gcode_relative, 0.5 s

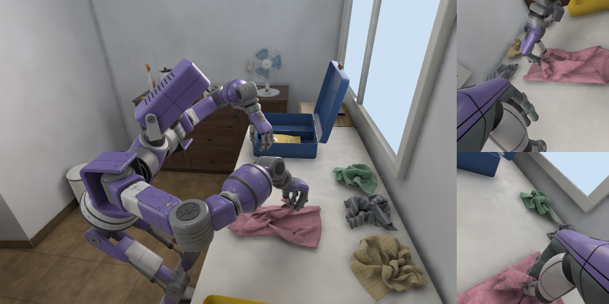R 607 -15 63, 0 0 -100, 80 60 0, 0, tips 15 37 124, 22 50 125, 4 48 126, -12 47 122. L 461 199 173, -11 8 -99, -78 61 14, 30, tips 15 -24 124, 21 -70 125, 4 -69 125, -12 -70 122. Base. Camera 589 -750 690, -23 84 -49, 97 22 -7

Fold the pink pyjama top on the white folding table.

T1 G91 G1 X15.9 Y-27.6 Z-16.2 A0.1 B0.0 C2.4 S0.0
T2 G91 G1 X0.0 Y0.0 Z0.0 A0.0 B0.0 C0.0 S30.3
